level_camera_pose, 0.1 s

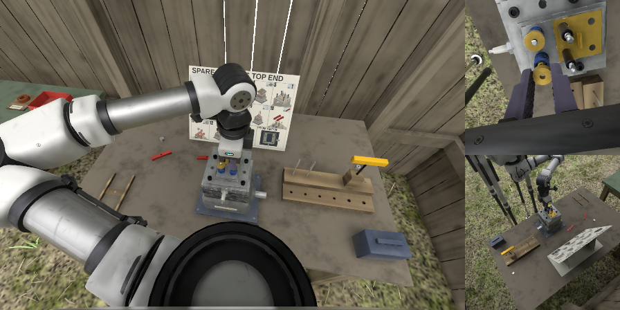R 2 440 299, 0 100 0, 15 0 99, 20. Base. Head 0 54. Camera 695, 0 81 59, 100 0 0
R501610325500600500515500599020 B500500500 E500500

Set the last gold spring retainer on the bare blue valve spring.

R501613325500600500515500599000
